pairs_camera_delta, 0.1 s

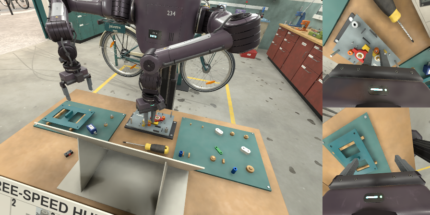R -408 -74 780, -8 78 62, 55 -48 68, 110. L -54 60 716, -8 79 61, -90 21 -39, 21. Base. Camera 548, 8 -79 -61

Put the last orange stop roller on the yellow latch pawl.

R: position x=+0 y=+0 z=+0 | L: position x=+11 y=-14 z=-17 rotation rx=-0.1 ry=-0.4 rz=+0.0 grip=+7 | base forward=+0 left=+0 turn_left=+0.0
